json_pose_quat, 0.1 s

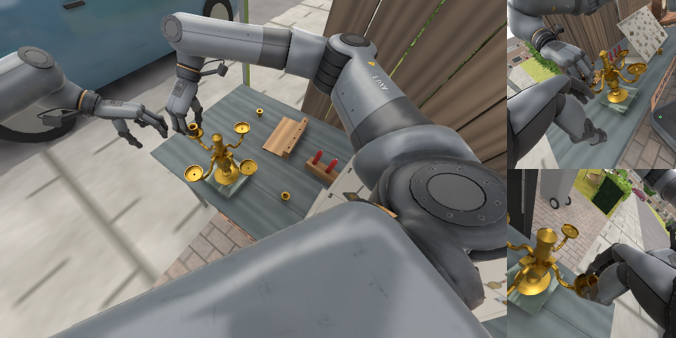R 541 -2 210, -2 -2 -100, -55 84 -1, 21, tips 17 28 124, 25 65 125, 6 65 124, -13 40 65. L 553 128 205, -26 -19 -95, 0 98 -20, 67, tips 17 -5 124, 27 -88 125, 6 -88 125, -13 -41 67. Base. Head -23 59. Camera 113 -26 600, 47 -20 -86, -39 -92 0
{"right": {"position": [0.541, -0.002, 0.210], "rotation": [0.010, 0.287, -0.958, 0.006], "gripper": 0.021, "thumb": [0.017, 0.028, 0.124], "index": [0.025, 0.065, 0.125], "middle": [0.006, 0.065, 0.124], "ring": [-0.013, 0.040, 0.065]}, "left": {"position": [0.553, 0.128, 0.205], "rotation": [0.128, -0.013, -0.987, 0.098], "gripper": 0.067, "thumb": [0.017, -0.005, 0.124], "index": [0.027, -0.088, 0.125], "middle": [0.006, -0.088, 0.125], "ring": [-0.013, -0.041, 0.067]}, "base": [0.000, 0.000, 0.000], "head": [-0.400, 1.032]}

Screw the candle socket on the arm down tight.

{"right": {"position": [0.541, -0.002, 0.209], "rotation": [0.010, 0.270, -0.963, 0.006], "gripper": 0.006, "thumb": [0.018, 0.035, 0.122], "index": [0.025, 0.062, 0.124], "middle": [0.006, 0.061, 0.123], "ring": [-0.013, 0.040, 0.062]}}
